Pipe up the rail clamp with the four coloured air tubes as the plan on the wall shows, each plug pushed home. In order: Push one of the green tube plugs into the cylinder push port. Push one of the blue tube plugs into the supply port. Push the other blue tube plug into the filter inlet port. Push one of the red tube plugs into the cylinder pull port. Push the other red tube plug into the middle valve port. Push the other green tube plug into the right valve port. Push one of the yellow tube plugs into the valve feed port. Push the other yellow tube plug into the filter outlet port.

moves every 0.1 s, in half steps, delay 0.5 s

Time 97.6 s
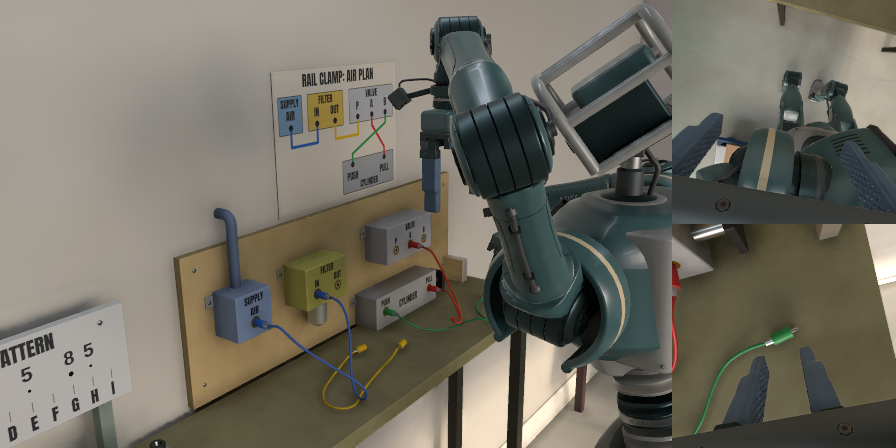C516 R598657667474594522564500577031e674585617 L543561487500600500563500577110e541529415

R492498501500532500500
R488500500500548500500
R488500498500558502500
R486500498500562502500e467486511
R488500500500566500500
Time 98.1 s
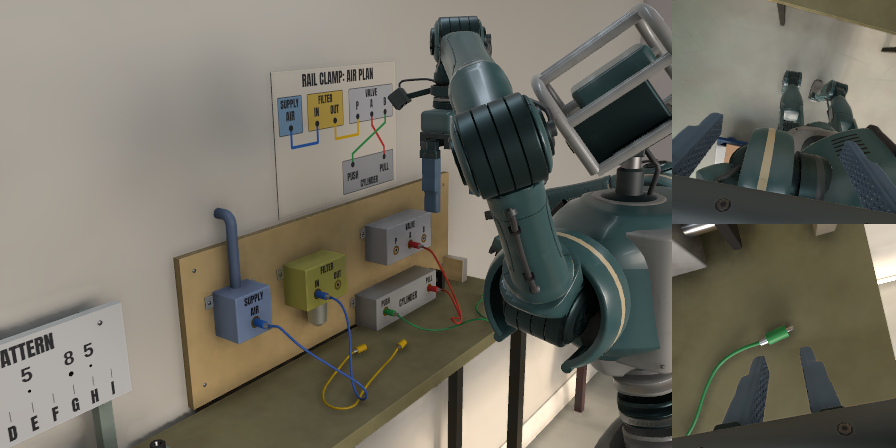C516 R598657668475594523567500574031e673586617 L543561487500600500563500577110e541529415

R488498498500566500500
R487500496500566500500
R488500498500564500500
R487500496500562502500
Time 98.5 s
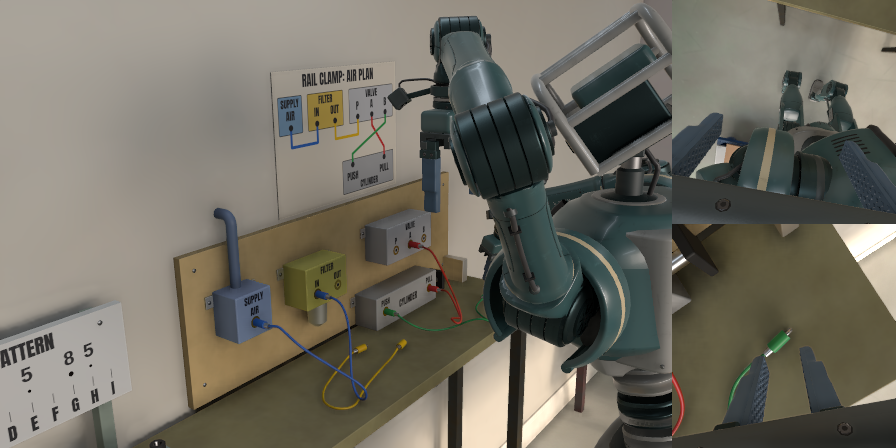C516 R595658667486594531591500541031e668584619 L543561487500600500563500577110e541530415

R489500496500556502500
R491500495500546500500
R493500497500532500500
R496500499500522500500
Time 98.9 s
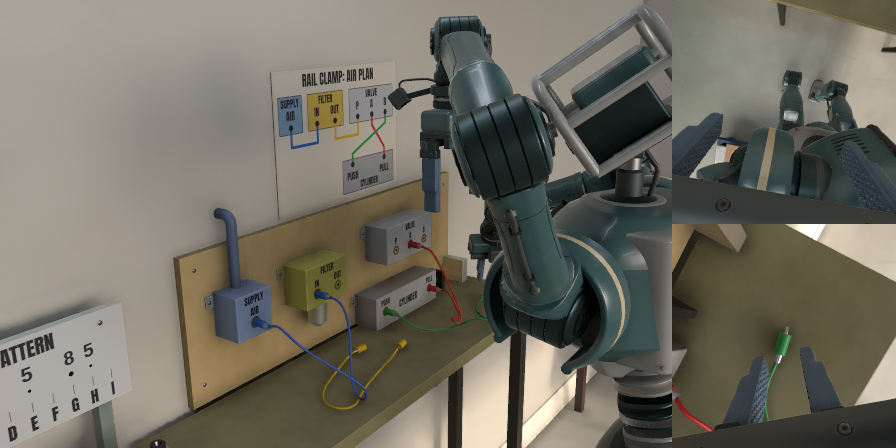C516 R592657667503594534600500493031e657582622 L543561487500600500563500577110e542530415

R498500498500512500500
hold
hold
hold
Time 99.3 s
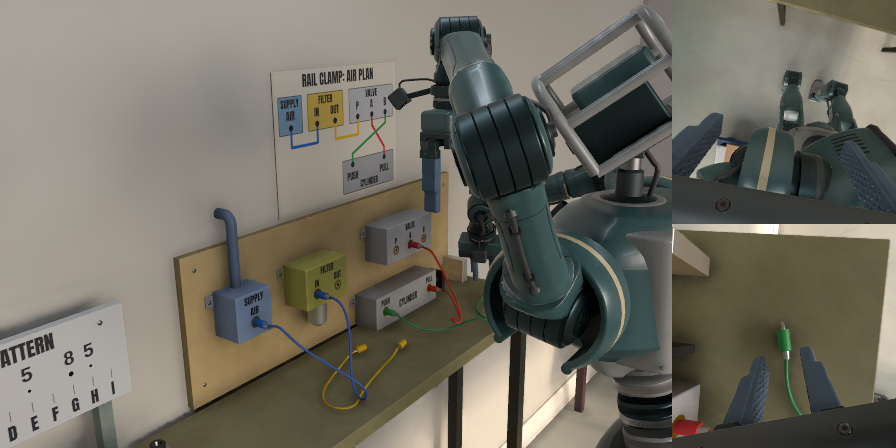C516 R590657666515594531590500457031e649582624 L543561487500600500563500577110e542530415

R503510506
R506522511500502500500e492502501
R509534517
R509542517500502500500
R506542513
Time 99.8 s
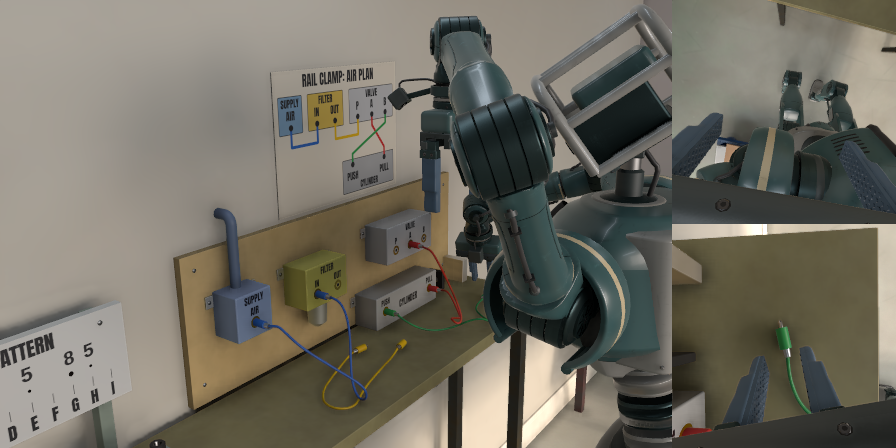C516 R590657666516594530589500454031e648582624 L543561487500600500563500577110e542530415

R503534508
R500524502
R500516500
R500510500
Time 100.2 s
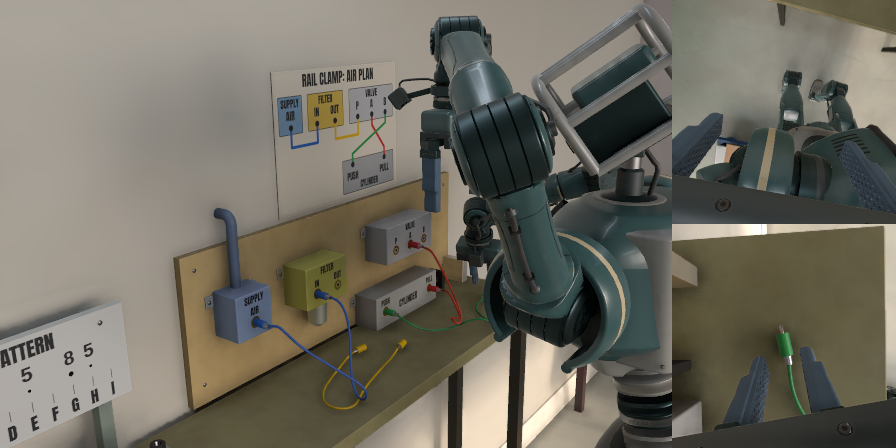C516 R591663669516594530588500453031e646584624 L543561487500600500563500577110e541529415

R500508500
R500504500
hold
hold
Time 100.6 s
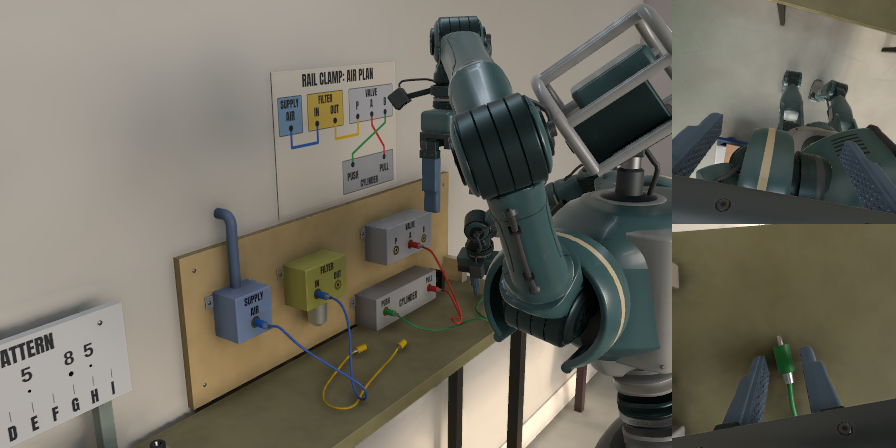C516 R592670670516594530588500453031e645586624 L543561487500600500563500577110e541529415

R500502500
R500504500
R500504500
hold
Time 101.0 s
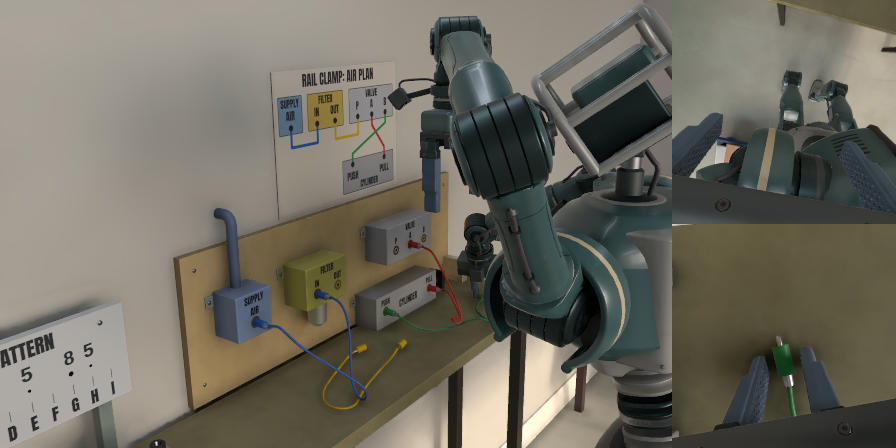C516 R592671670516594530588500453031e644587624 L543561487500600500563500577110e541529415

hold
R500502500500500502469
R500500500
hold
hold
R500500500
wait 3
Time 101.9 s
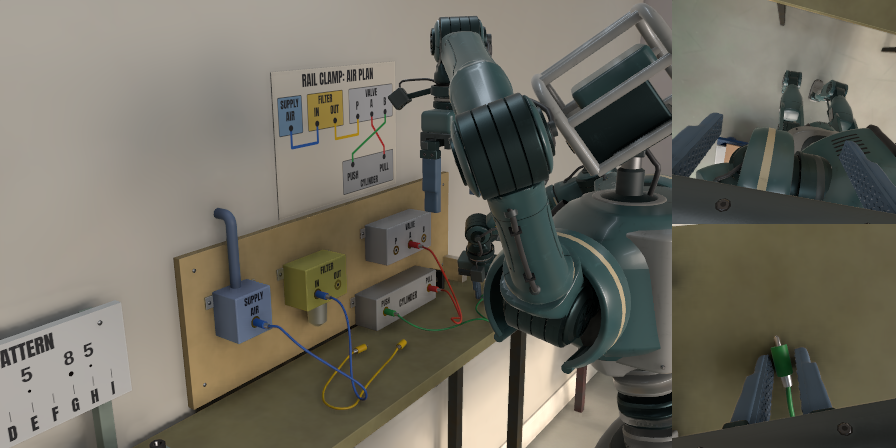C516 R592671670516594530588500453015e645587624 L543561487500600500563500577110e541529415

R500474500
R498444498500498500500
R489420494500482498500
R475412486500462498500
R464416480500448500500
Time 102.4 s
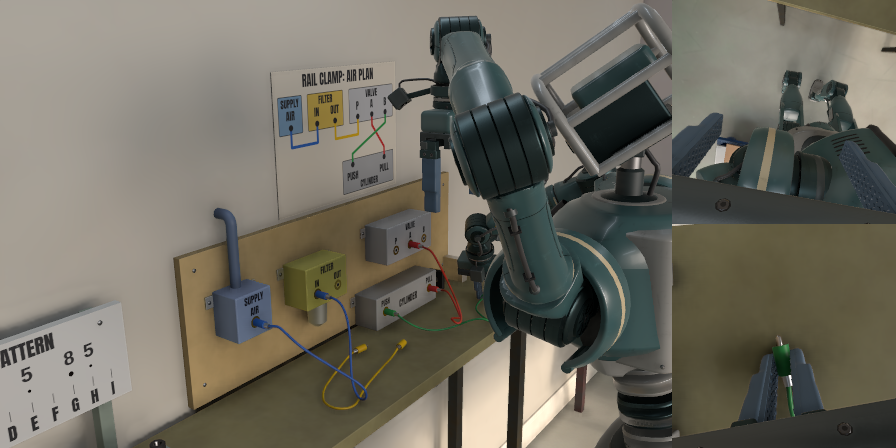C516 R592671670516594530588501453014e645587624 L543561487500600500563500577110e541529415

R457430475500440500500e517474495
R449438472500438498500e509472494
R442442467500436498500
R437446462500436500500
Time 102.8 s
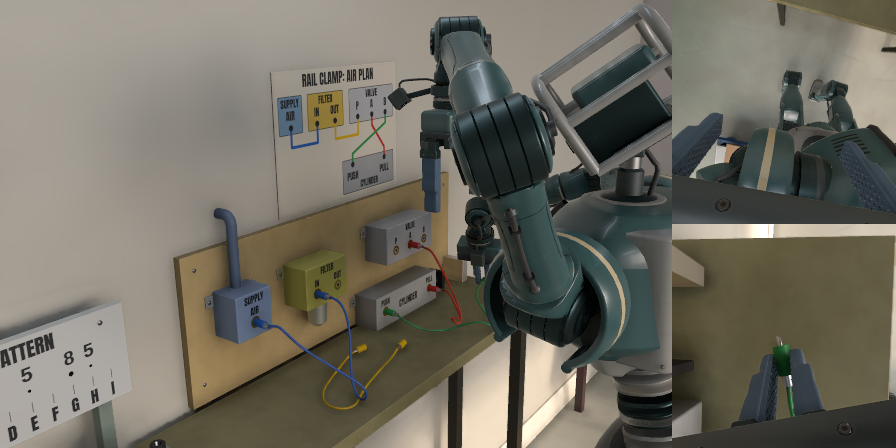C516 R589655669511594532594500466014e650581624 L543561487500600500563500577110e541529415

R436448458498436500500
R439450460500436500500
R443456465500438500500
R459470474500446500500
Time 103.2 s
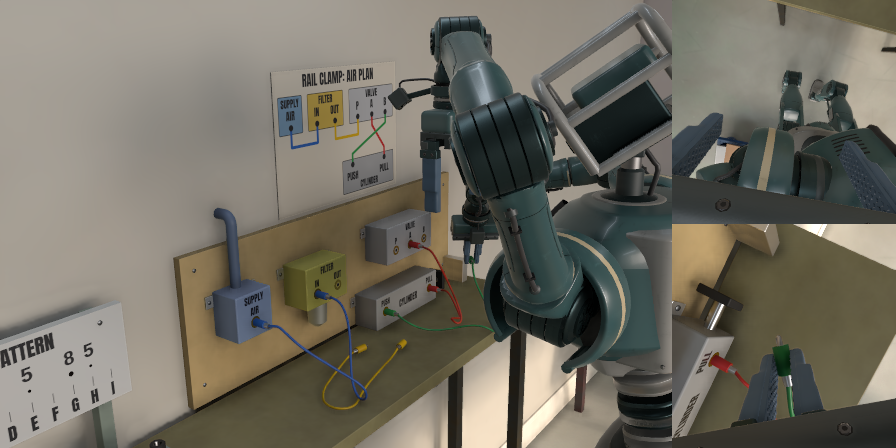C516 R578641662496594534599500512014e652576623 L543561487500600500563500577110e541529415

R475482484500456500500
R488492492500468500500
R495498497500480500500
R498500498500490500500
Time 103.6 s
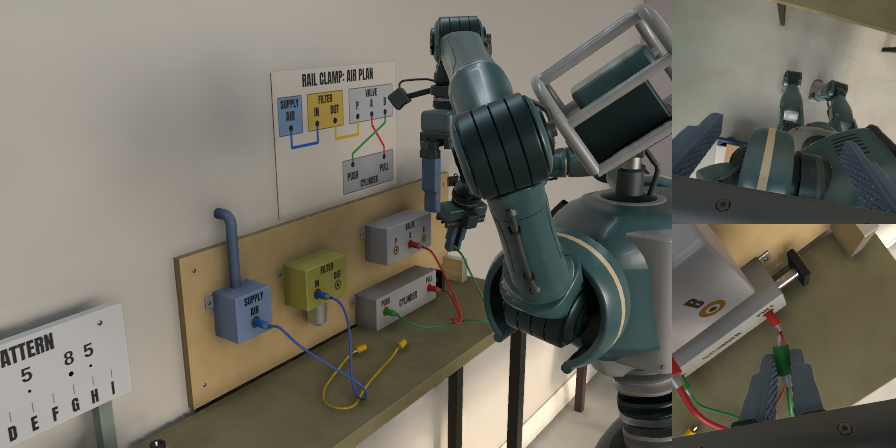C516 R565630653480594528582500557014e650573622 L543561487500600500563500577110e541529415

hold
hold
hold
R499500506
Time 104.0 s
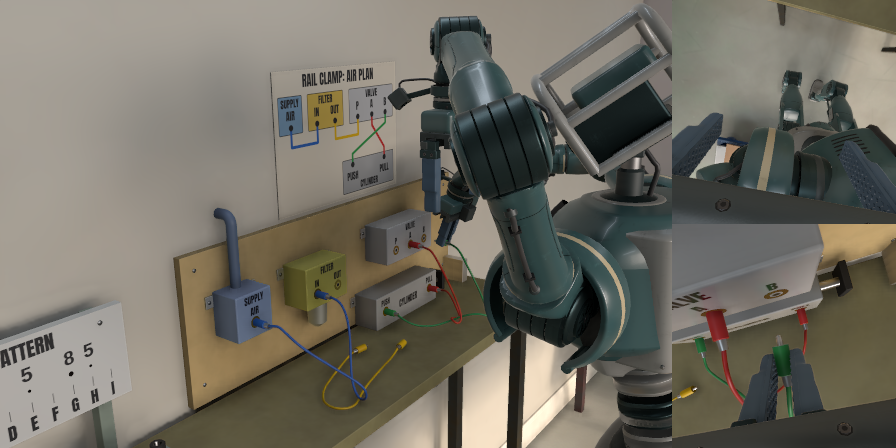C516 R561628651474594522565500576014e650574622 L543561487500600500563500577110e541529415

R496502513
R491502522
R486502529
R482502527e474490500
R481502521e474492500
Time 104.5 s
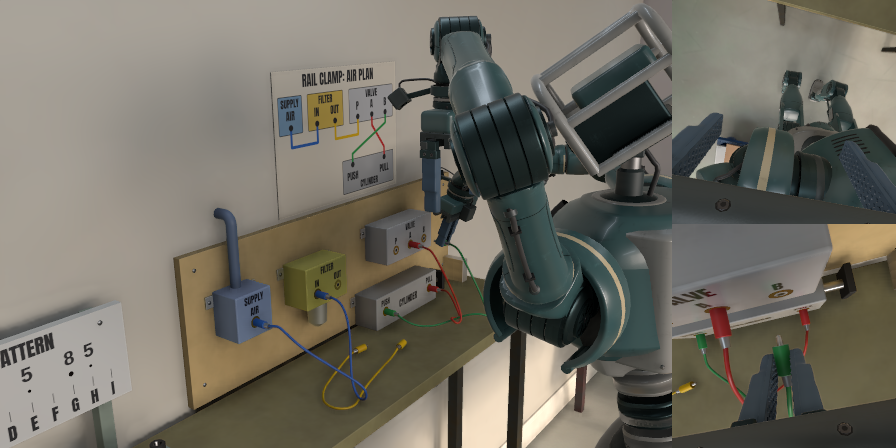C516 R561628651473594522564500577014e649574622 L543561487500600500563500577110e541529415

R484498515502498500500
R489500510
R495500505500500500500
hold
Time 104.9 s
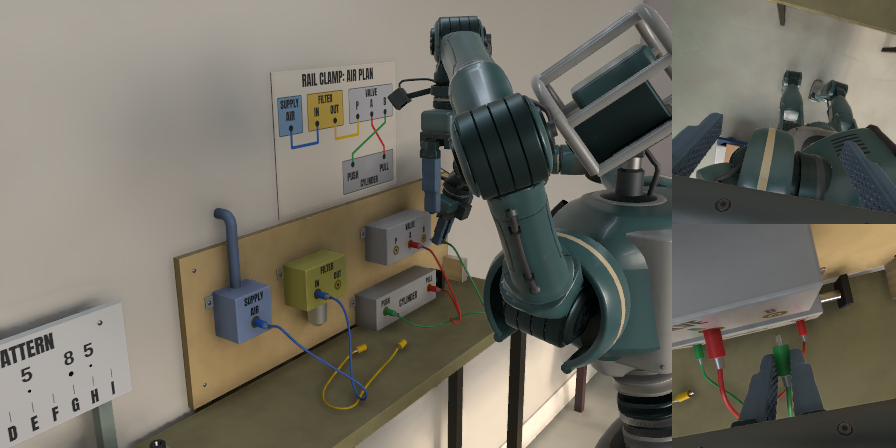C516 R558628657474594521564500577014e645573623 L543561487500600500563500577110e541529415

hold
R498500502
hold
R496500503
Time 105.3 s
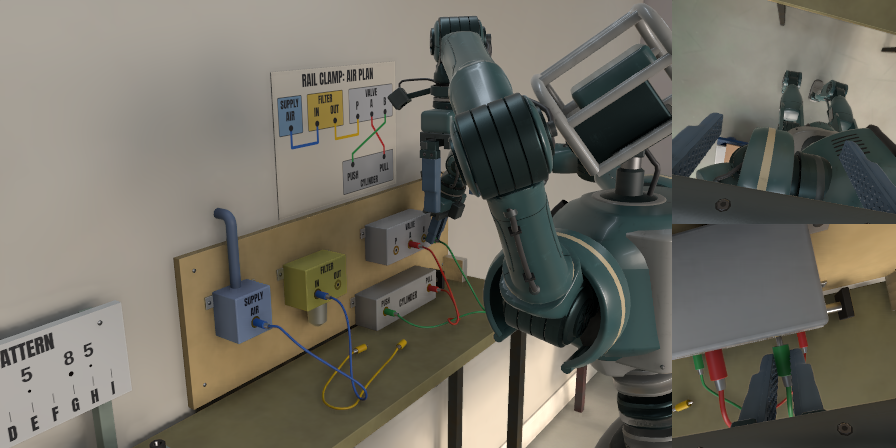C516 R556628659474594522563500577014e642573623 L543561487500600500563500577110e541529415

R493500507502500502500
R487500510
R484500515503500504500
R483500519
R481500519
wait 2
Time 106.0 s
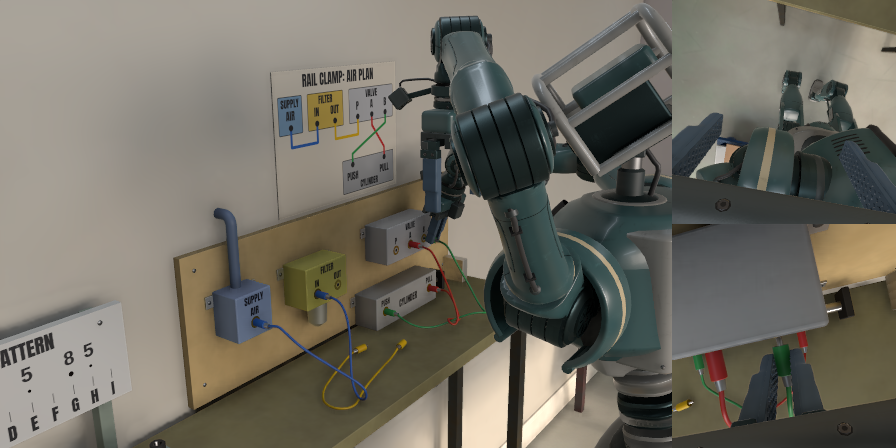C516 R556628659474594522563500578014e641573623 L543560487500600500563500577110e541529415

hold
hold
R493502509
R497502505502502502500
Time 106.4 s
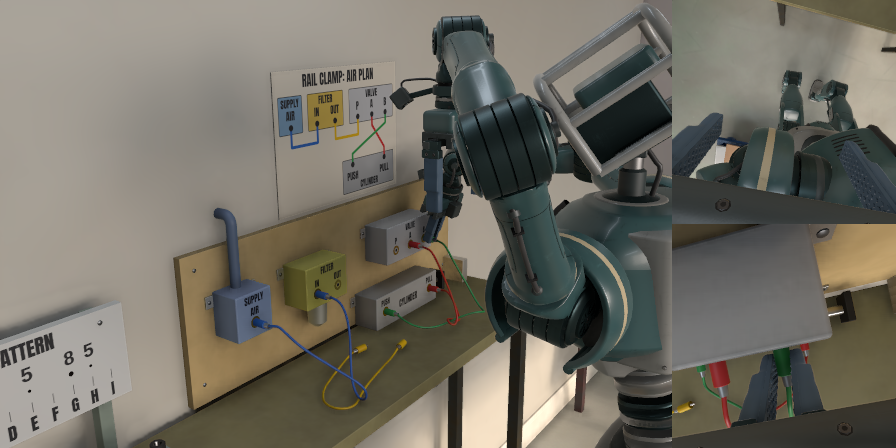C516 R554628660474594521563500578014e639573623 L543560486500600500563500577110e541529415

R500502502
R504502499500500500500
hold
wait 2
R502502500500500498517
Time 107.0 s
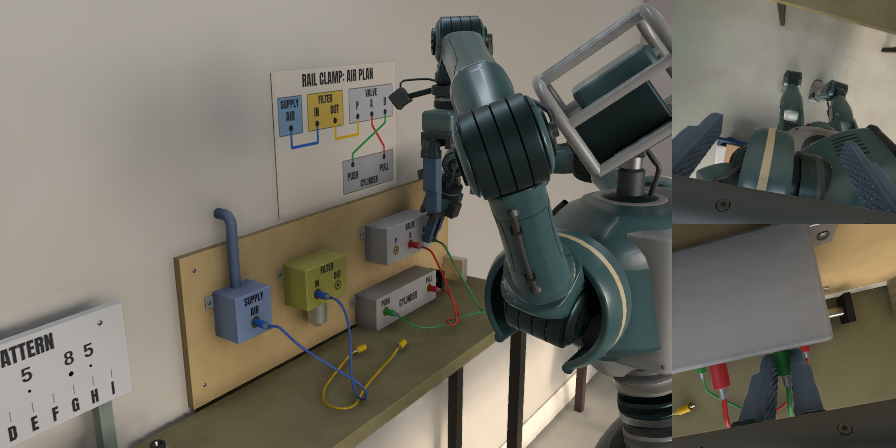C516 R554628660474594522563500578014e640573623 L543561487500600500563500577110e541529415

hold
R500500500
hold
hold
R500500500
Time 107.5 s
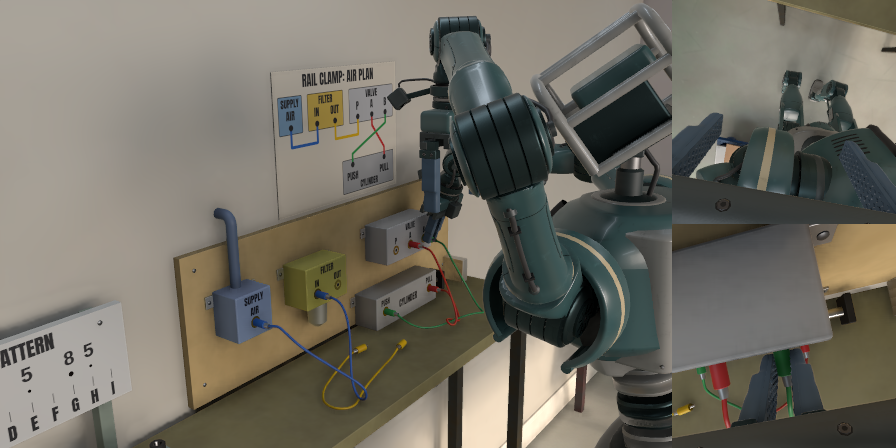C516 R554628660473594522563500578014e640573623 L542561487500600500563500577110e541529415

hold
hold
R511478490
R516456477500502500500
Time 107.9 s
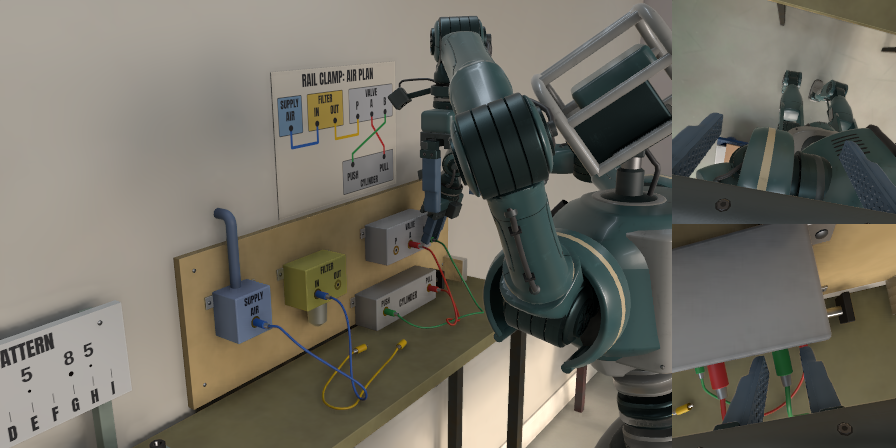C516 R555628660474594522563500578031e640573623 L543561487500600500563500577110e541529415

R501456447500512500500
R478472418500522500500
R460488405500530500500e468472493
R452500405498536500500e448470490
R450504405498542500500e433472487
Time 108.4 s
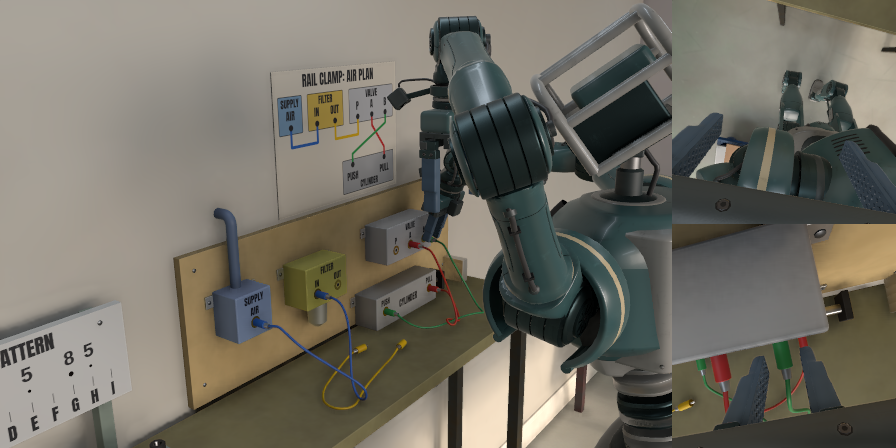C516 R556623658474594522563500577031e643571623 L543561487500600500563500577110e541529415

R451502403500548500500e422472481
R451500403500552502500e413472474
R451502403498552502500e407476467
R452514405498556500500e404484459
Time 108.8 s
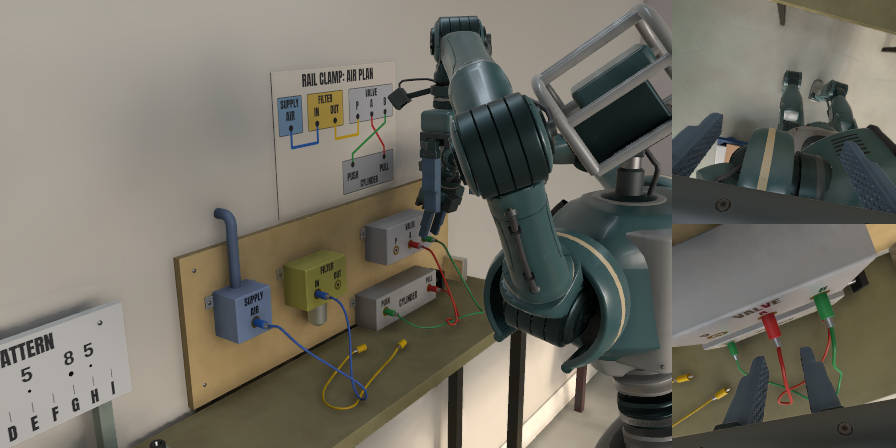C516 R549620638479594527578500562031e636566621 L543561487500600500563500577110e541529415

R455528410498560500500
R463556423500558500500
R474582441500554502500
R486600466500548502500
